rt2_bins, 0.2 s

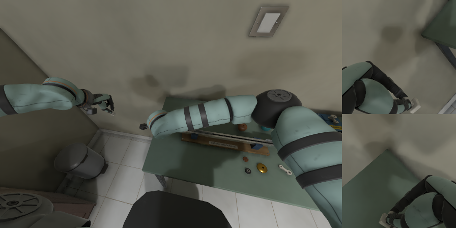R 459 101 72, 6 1 -100, 99 -10 6, 0, tips 13 34 104, 14 44 105, 5 37 52. L 437 360 158, 0 0 -100, -100 9 0, 0, tips 13 -35 104, 14 -45 105, 6 -38 53. Base. Head 11 41. Camera 165 18 538, 61 15 -78, 19 -98 -3

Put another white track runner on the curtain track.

0 128 127 129 128 128 128 255 128 128 128 128 128 128 128 128 128 128 128 128 128 128 128 255 128 128 128 128 128 128 128 128 128 128 128 128 128 128
